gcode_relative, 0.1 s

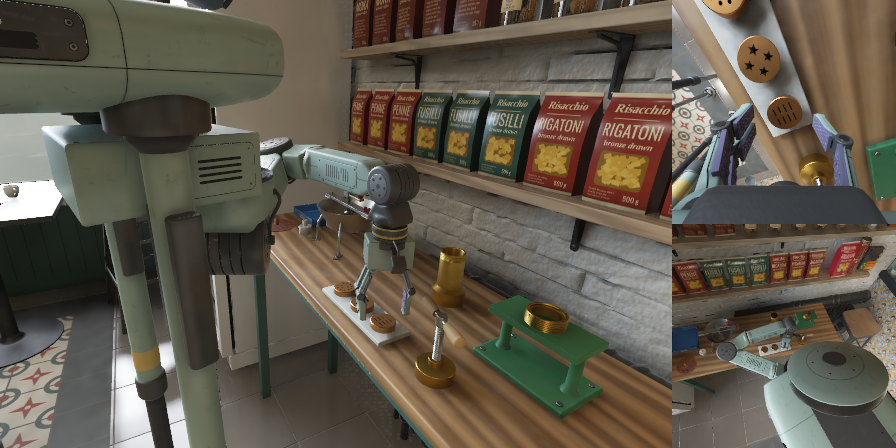R 477 -106 54, 0 0 -100, 81 -59 0, 74. Base. Camera -16 -515 451, 63 70 -34, 75 -66 2

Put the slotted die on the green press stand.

G91 G1 X0.3 Y0.3 Z-2.2
